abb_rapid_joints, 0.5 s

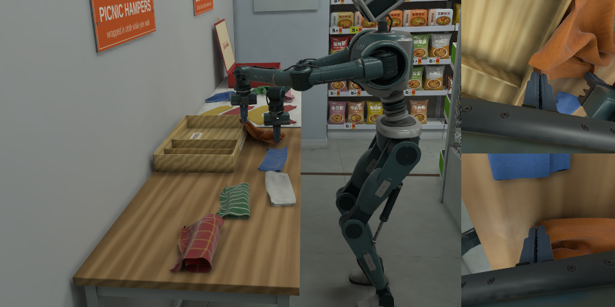R joints 72 2 -93 70 75 -81 -29, 465 52 20, -1 1 -100, 99 16 -1, 2. L joints 82 5 -81 44 78 -90 -39, 607 70 116, 0 0 -100, -97 -23 0, 2. Torso joints 418. Base. Camera 362 2136 706, 14 -93 -34, -99 -13 -4
T_ROB_R: MoveAbsJ [72.4,2.0,-92.5,70.1,75.0,-81.0,-29.4], vmax, fine, tool0;
T_ROB_R: g_MoveTo 1.9;
T_ROB_L: MoveAbsJ [81.6,5.2,-81.1,43.6,78.1,-89.6,-39.2], vmax, fine, tool0;
T_ROB_L: g_MoveTo 1.9;
Set_torso [418.4];
Set_base [0.0,0.0,0.0];

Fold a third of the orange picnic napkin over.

T_ROB_R: MoveAbsJ [77.6,8.6,-89.0,83.4,78.4,-87.3,-31.2], vmax, fine, tool0;
T_ROB_R: g_MoveTo 1.0;
T_ROB_L: MoveAbsJ [83.3,7.1,-79.7,48.4,78.4,-92.6,-31.5], vmax, fine, tool0;
T_ROB_L: g_MoveTo 0.1;
